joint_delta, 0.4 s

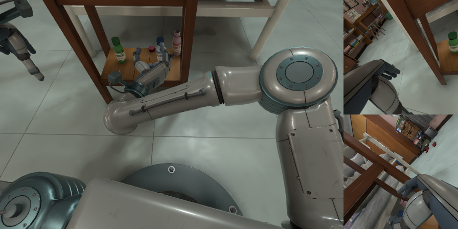R joints 111 -10 73 103 -37 152 -34, 492 172 368, 89 46 8, 46 -89 -3, 55, tips 15 13 122, 24 82 123, 6 83 123, -9 31 78, -19 32 70. L joints 93 107 126 128 27 136 -169, 351 449 382, 0 0 -100, -65 -76 0, 93, tips 15 10 122, 21 -103 119, 4 -105 123, -13 -106 119, -28 -102 98. Torso joints 24. Camera 116 16 665, 50 12 -86, 24 -97 0

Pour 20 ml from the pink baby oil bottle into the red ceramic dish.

done
